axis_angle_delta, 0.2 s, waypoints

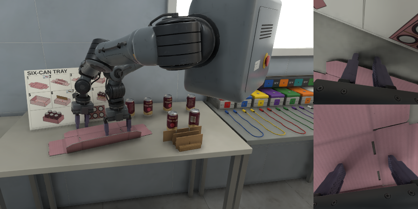R 460 65 15, -1 0 -100, -48 -88 0, 94. L 647 133 16, 6 12 -99, -37 -92 -13, 32. Base. Camera -229 675 511, 56 -74 -36, -79 -61 2

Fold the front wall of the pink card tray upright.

right position: -0.1 -0.3 -1.1; rotation: -0.75 0.07 -0.65 0.8; gripper: 9.4
left position: -0.9 0.2 0.1; rotation: 0.04 0.07 -1.00 12.5; gripper: 3.3
base: 0.0 0.0 0.0
